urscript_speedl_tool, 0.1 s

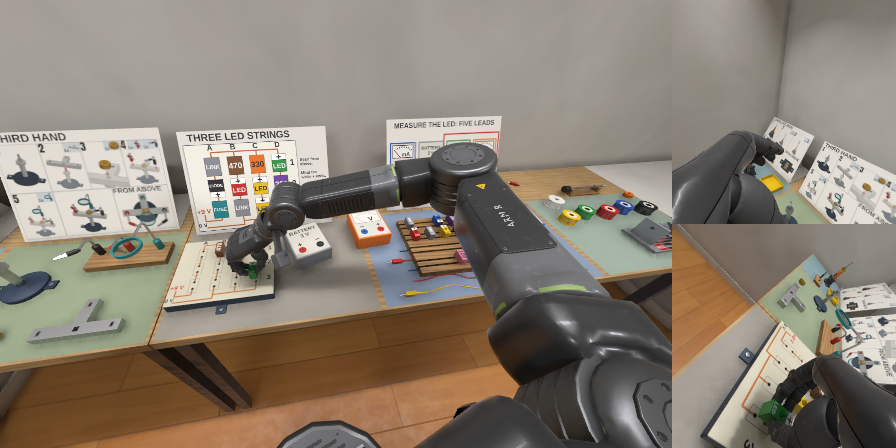R -189 489 356, -3 99 15, -99 0 -17, 12, tips 15 33 124, 24 60 125, 6 60 125, -10 43 56, -22 42 51. L -509 119 129, -13 60 79, 93 35 -11, 96, tips 15 12 123, 21 -106 124, 4 -106 125, -13 -107 122, -28 -104 102. Base. Head -25 40. Camera 559, 2 69 73, 100 -3 0

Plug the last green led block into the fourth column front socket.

speedl(in_tool([0.006, -0.003, 0.039, 0.00, 0.00, 0.00]), a=5) # right
rq_move(254) # right
set_thumb([0.000, 0.000, 0.000]) # right
set_index([0.000, 0.000, 0.000]) # right
set_middle([0.000, 0.000, 0.000]) # right
set_ring([0.000, 0.000, 0.000]) # right
set_little([0.000, 0.000, 0.000]) # right
speedl(in_tool([0.000, 0.000, 0.000, 0.00, 0.00, 0.00]), a=5) # left
rq_move(0) # left
set_thumb([0.000, 0.000, 0.000]) # left
set_index([0.000, 0.000, 0.000]) # left
set_middle([0.000, 0.000, 0.000]) # left
set_ring([0.000, 0.000, 0.000]) # left
set_little([0.000, 0.000, 0.000]) # left
set_base([0.000, 0.000, 0.00])
set_head([0.00, 0.00])
